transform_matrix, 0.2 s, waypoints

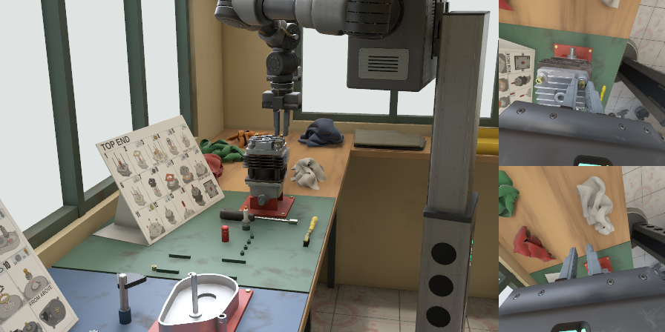R 491 -310 1083, 0 0 -100, -100 -7 0, 18. L 396 -57 1038, 1 1 -100, -100 -9 -1, 16. Base. Camera -261 1545 1435, 41 -87 -28, -90 -43 -1
right matrix: 0.070 -0.998 -0.004 0.491 -0.998 -0.070 -0.003 -0.310 0.003 0.004 -1.000 1.083; gripper: 0.018
left matrix: 0.090 -0.996 0.007 0.396 -0.996 -0.090 0.007 -0.057 -0.006 -0.008 -1.000 1.038; gripper: 0.016
base: 0.000 0.000 0.000

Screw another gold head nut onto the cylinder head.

left matrix: 0.591 -0.807 0.010 0.396 -0.807 -0.591 0.004 -0.056 0.002 -0.010 -1.000 1.038
